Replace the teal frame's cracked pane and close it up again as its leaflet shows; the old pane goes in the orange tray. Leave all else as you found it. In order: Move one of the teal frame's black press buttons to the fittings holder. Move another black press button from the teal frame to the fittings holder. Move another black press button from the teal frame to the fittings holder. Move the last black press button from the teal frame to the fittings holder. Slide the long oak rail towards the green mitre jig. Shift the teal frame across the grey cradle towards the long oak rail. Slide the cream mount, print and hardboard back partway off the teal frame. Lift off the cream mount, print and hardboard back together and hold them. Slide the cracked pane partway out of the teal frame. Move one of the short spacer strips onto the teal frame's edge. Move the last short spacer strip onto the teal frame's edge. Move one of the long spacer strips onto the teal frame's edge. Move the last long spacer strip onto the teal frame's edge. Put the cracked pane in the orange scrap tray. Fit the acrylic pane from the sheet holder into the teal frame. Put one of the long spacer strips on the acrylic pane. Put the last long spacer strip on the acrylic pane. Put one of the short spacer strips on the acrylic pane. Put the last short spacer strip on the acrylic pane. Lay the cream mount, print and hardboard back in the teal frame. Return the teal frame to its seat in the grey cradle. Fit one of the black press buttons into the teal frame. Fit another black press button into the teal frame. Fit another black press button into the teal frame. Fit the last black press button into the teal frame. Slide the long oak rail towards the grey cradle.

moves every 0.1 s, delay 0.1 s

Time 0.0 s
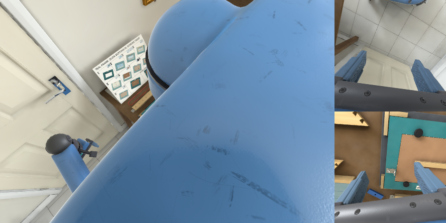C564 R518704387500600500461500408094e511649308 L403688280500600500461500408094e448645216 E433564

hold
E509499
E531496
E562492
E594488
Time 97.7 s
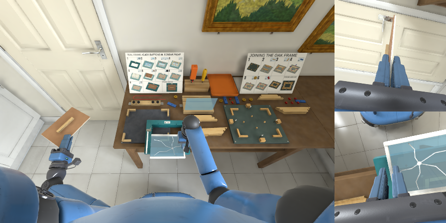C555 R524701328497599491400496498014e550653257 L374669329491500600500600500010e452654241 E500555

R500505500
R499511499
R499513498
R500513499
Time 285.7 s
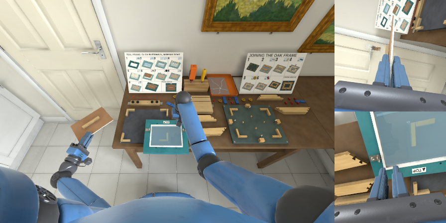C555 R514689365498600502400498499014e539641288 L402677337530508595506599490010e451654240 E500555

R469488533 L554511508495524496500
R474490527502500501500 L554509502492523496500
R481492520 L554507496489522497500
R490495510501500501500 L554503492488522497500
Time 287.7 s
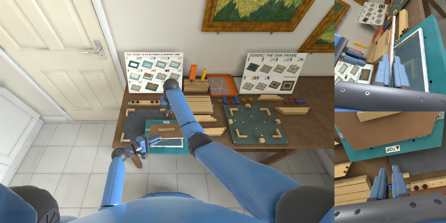C555 R502685378496600504400496499014e532630300 L490688336582524552500591458010e447653228 E500555

hold
hold
hold
hold
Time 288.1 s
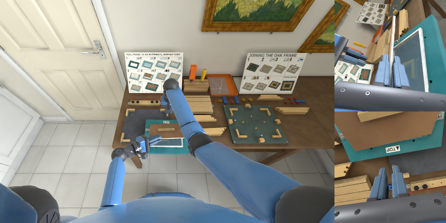C555 R502685378496600504400496499014e532631301 L490688336582524552500591458010e447653229 E500555

hold
hold
hold
hold
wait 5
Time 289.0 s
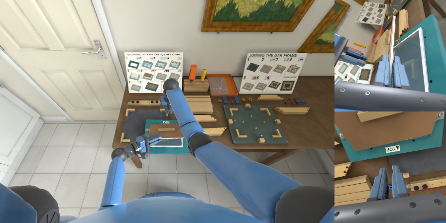C555 R502685378496600504400496499014e532631301 L490688336582524552500591458010e447653228 E500555

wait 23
R499511498 L500503502500502499500
R499523496 L500506503500503499500
R499528495 L499505502501502499500
R499528495 L499504500
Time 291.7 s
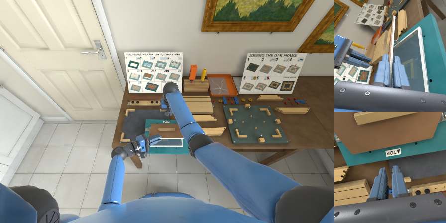C555 R501693376496600504400496499014e532631299 L490690337583523550500591458010e447653231 E500555

R499527494 L500504499
R499524494 L500504498
R499519495
R499514494
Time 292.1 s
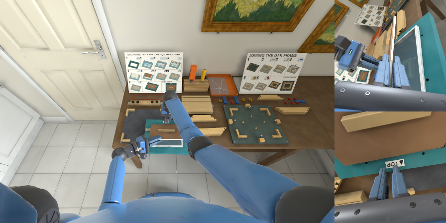C555 R501704374496600504400496499014e532632299 L489691337583523550500591458010e447653232 E500555

R499508493
R500503494
hold
R500500499
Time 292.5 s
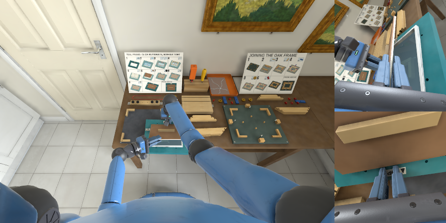C555 R501706372496600504400496499014e533634296 L489691337583523550500591458010e447653232 E500555

hold
hold
hold
hold
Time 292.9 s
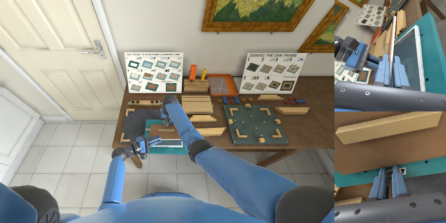C555 R501707372496600504400496499014e533634296 L489691337583523550500591458010e447653231 E500555

hold
hold
hold
hold
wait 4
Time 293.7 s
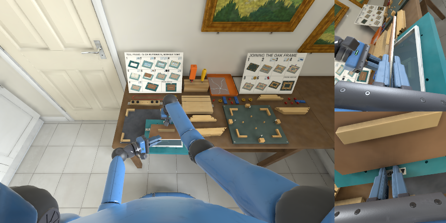C555 R501707372496600504400496499014e533634296 L489691337583523550500591458010e447653231 E500555

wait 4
R500499499500500500486 L500499500500500500536
hold
R500500500
hold
hold
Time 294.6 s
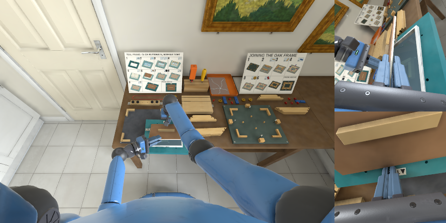C555 R501707372496600504400496499000e533634296 L489691337583523550500591458020e447653231 E500555

hold
hold
hold
L500500500499500500500
L500503501492500500500
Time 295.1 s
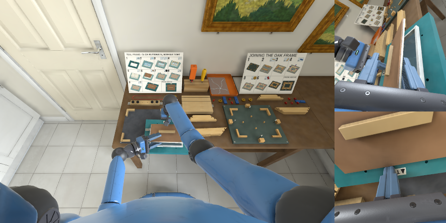C555 R501707372496600504400496499000e533634296 L489691337583523550500591458046e447653231 E500555

L500506501484500500500
L500508501481500500500
L500509500481500500500
L500509498484500500500
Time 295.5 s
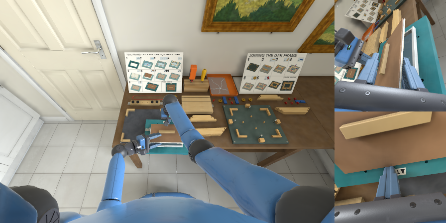C555 R501706372496600504400496499000e533634296 L489694337584534543500578438046e447654235 E500555

L500508495488500500500
L501504491494500500500
L501501490
L500502490
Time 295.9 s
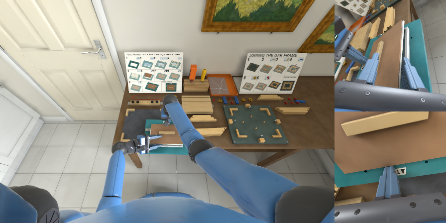C555 R501707372496600504400496499000e533634296 L490697334584540538500568427046e447653234 E500555

L499502491
R500499499 L499501492
R500499498 L498498491
R500499497 L496490486
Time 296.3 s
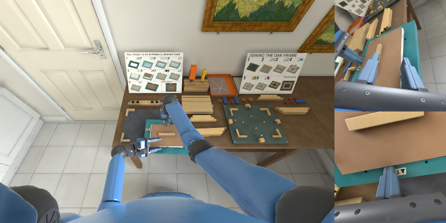C555 R501706372496600504400496499000e533635296 L489698330584540538500569427046e447653231 E500555

R501498497 L494485483500502502500
R502488498 L496492487502509511500
R505480497 L500501493503517521500
R516486490499501500500 L503506496504520526500
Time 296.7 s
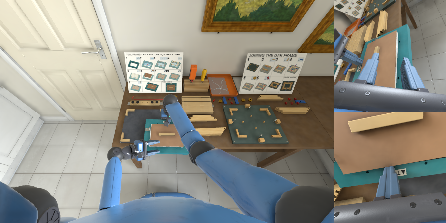C555 R501704371496600504400496499000e533636295 L487694325583545534491569428046e448652227 E500555

R527497481498501499500 L503508498504520526500
R532501476 L502508498504521526500
R533501475499500499500 L502508498504521526500
R534502475498500498500 L502507498504520526500
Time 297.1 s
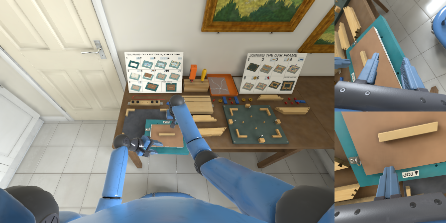C555 R513701362497600503400497500000e541644283 L489698323562577512439557446046e445654238 E500555

R533503475 L501507499504520526500
R528504479498500499500 L500507500504520525500
R522507483498500499500 L499506501504520525500
R511512490 L499505501504520526500
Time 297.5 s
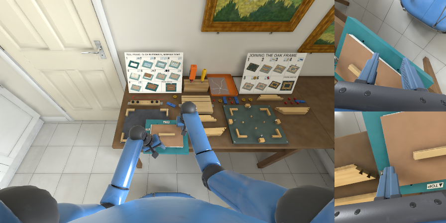C555 R525702353499600501400499500000e546648275 L489701323534594503411533469046e447654245 E500555

R501515496500500499500 L499504501504518524500
R495510500 L499502501502511514500
R493503500
R493500500 L499500500500500501500
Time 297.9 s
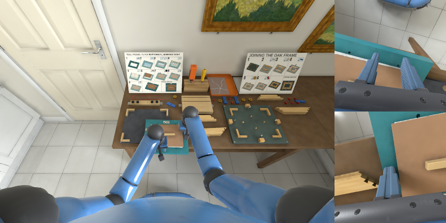C555 R527707350500600500400500500000e546649272 L488702324503600503400503494046e450653251 E500555

R493500500 L500501499500500501500
L501507501501503503500
R499499500 L501513504501505506500
R504498500 L500512506
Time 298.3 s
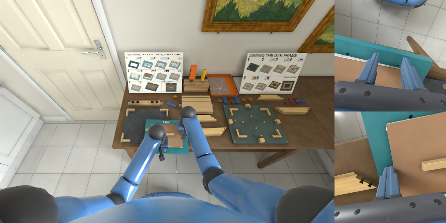C555 R525707350500600500400500500000e546649273 L489705324498600504400498498046e451653253 E500555

R509496499 L500508506500501501500
R515493498501500501500 L500504506
R520491497502500502500 L499501506
R522490495503500503500
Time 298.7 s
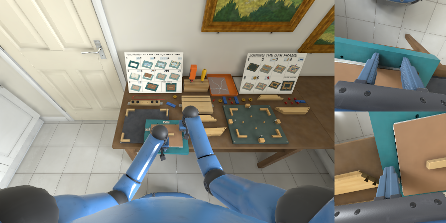C555 R530705350498600501400498500000e548650270 L489708327496600504400496500046e452653255 E500555

R520491496 L501498501
R512495498501500501500 L501492498
L499487497
L491484503
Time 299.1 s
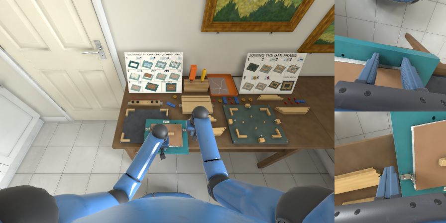C555 R537702349495600504400495500000e550651267 L488706327496600504400496500046e452653254 E500555

L482484512
L471489522
L462494530
L458497533
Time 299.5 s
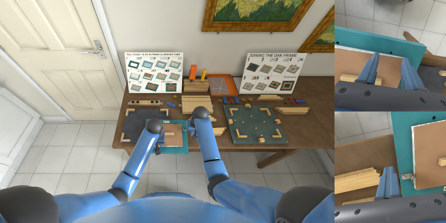C555 R537702349496600504400496500000e550651268 L479700334496600504400496499046e452652259 E500555

L461497531
L476498519
L492499506
hold
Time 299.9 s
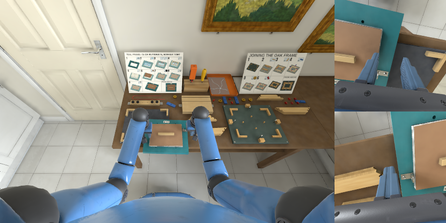C555 R537702349496600504400496500000e551651267 L466699344497600504400497499046e451651264 E500555

hold
hold
hold
hold
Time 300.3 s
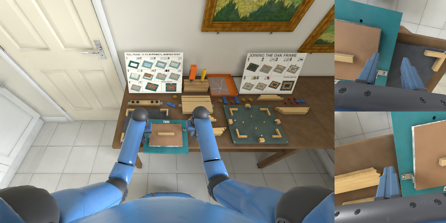C555 R537702349496600504400496500000e550651268 L465699344496600504400496499046e451651264 E500555

R499500501
hold
hold
hold
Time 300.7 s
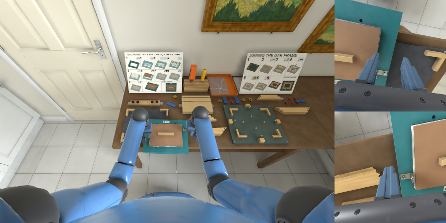C555 R536702349496600504400496500000e550651268 L465699344496600504400496499046e451651264 E500555

L489499509
L480498516
L486498511
L495500503
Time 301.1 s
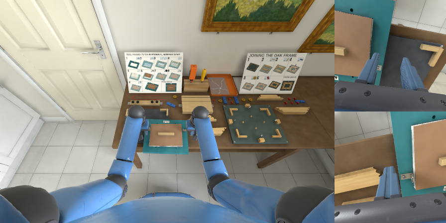C555 R536702349496600504400496500000e550651268 L460699348496600504400496499046e450650267 E500555

hold
hold
hold
hold
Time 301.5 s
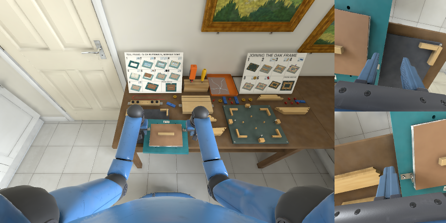C555 R536702349496600504400496500000e550651268 L460699349496600504400496499046e450650268 E500555

L500500500500500500460
L500499500500500500460
L500499500500500500460
hold
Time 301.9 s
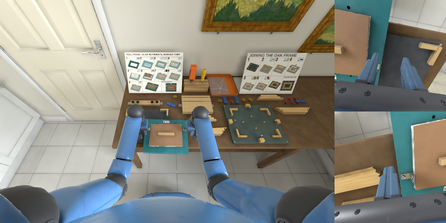C555 R536702349496600504400496500000e550651268 L460698348496600504400496499042e450650268 E500555

L500500500500500500465
hold
hold
hold
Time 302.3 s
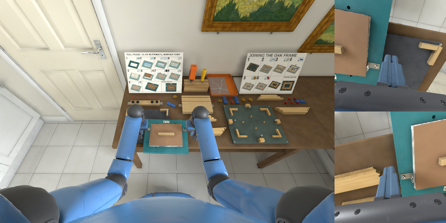C555 R536702349496600504400496500000e550651268 L460699349496600504400496499000e450650268 E500555

R500507499 L500507501
R499519499500501500500 L500519503500501500500
R497525500 L500525503
R497524500 L500524502500501500500
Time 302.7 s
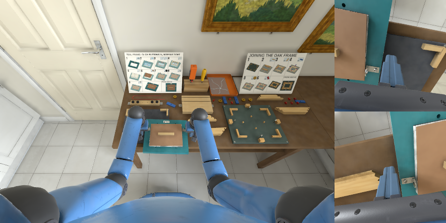C555 R536709349496600504400496501000e550651268 L460706350496600504400496500000e450650268 E500555

R496517500 L502518501
R495509500 L504510500
R494503500 L506504500
R493501500 L507501500
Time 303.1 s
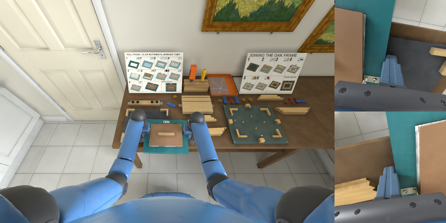C555 R534714349496600504400496501000e550651268 L461711350496600504400496501000e450650269 E500555

R494499500 L506500499
hold
R494499500500500501500
hold
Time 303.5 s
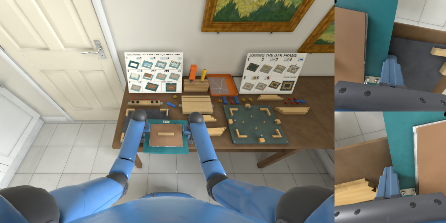C555 R534714349498600504400497501000e549650268 L461711350495600504400495500000e450650269 E500555

hold
R494493501499499501500 L506496499499500497500
R494486501498499500500 L507491498
R495482502498499500500 L507488499499500496500
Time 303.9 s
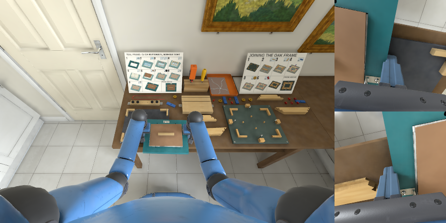C555 R534712349499600503400499501000e549650269 L461710349495600503400495500000e450650269 E500555

R493483502498498500500 L506488499498499496500
R488485505 L500489503499499496500
R481489509499499501500 L493492507
R472493515 L484495514
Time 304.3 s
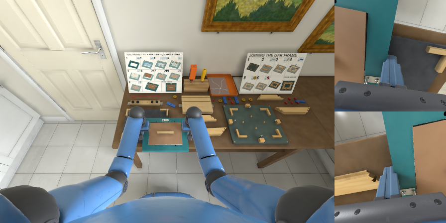C555 R532707351501600500400501500000e548649271 L459706350498600501400498499000e450650270 E500555

R464496520 L477497520
R461497522 L473498522500500498500
R461497522 L473498523
R461497522 L473497522
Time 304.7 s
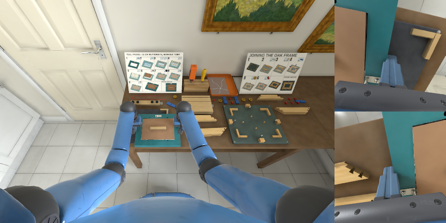C555 R518707360502600499400502499000e541643284 L445706359498600500400498498000e446646279 E500555

R461496522 L473497521
R461496522 L474497521
R463496520 L475497520
R471497515 L483498515
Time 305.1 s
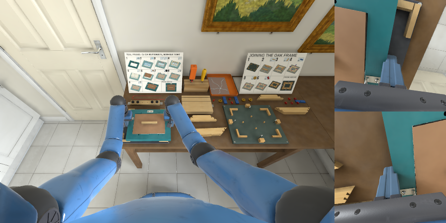C555 R503707369502600499400502499000e532633297 L431706369498600500400498498000e441641289 E500555

R480498510 L492500509
R488500504 L500502504
R492501501 L505503501
R494503500 L506504499
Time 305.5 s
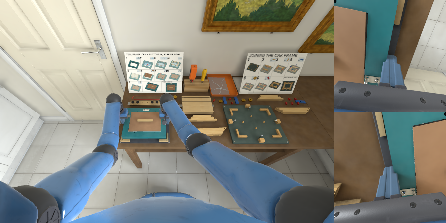C555 R500709371502600499400502499000e529629301 L427708371498600500400498498000e439639292 E500555

R494504501 L506506500
R494506500 L506508500500501498500
R494506501 L506507500
R494502502 L506503500
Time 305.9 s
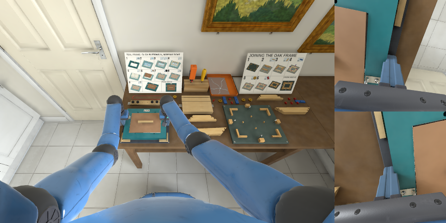C555 R500712371502600499400502499000e529628302 L427712371498600500400498499000e439639293 E500555

hold
hold
R498499501 L501499500
R502498501 L497498500
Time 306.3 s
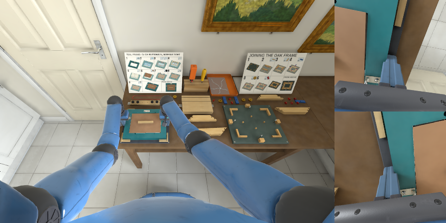C555 R500712372501600499400501499000e529628302 L427712371499600500400499499000e439638293 E500555

R504493501 L495489500
R505487500 L496480499
R504479500 L501476495
R504473500500498500500 L509475489
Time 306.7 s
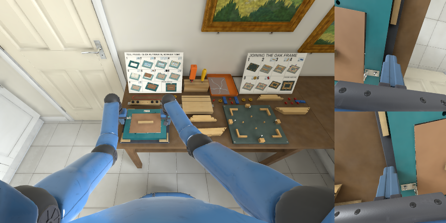C555 R502706372500600500400500499000e531631299 L426705370500600501400500499000e439640291 E500555

R507474498500489500500 L522484478
R510478498500479500500 L533495468
R512482498500473500500 L539501463
R512484499500473500500 L539501463
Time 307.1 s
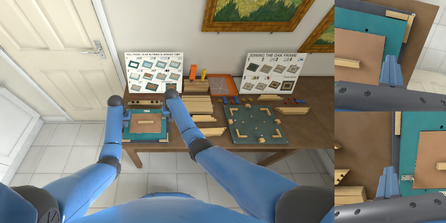C555 R505696372500600500404500471000e534634297 L439700358500600501400500499000e444647278 E500555

R508491499500484500500 L535502467
L529504473
L517511484
L507516495
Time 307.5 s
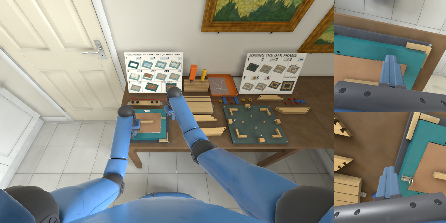C555 R507694371500600500409500458000e535635296 L451703347499600501400499499000e447651267 E500555

L502513502
L500507504
L500503504
L500500504
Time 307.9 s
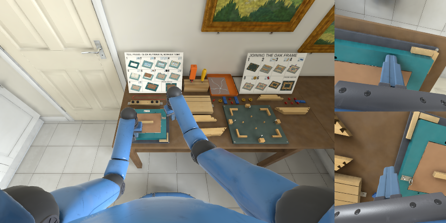C555 R507694371500600500409500458000e535635296 L452707348500600500400500499000e447650268 E500555

R500499499500499500500 L500499504
hold
L500499499
L500495496
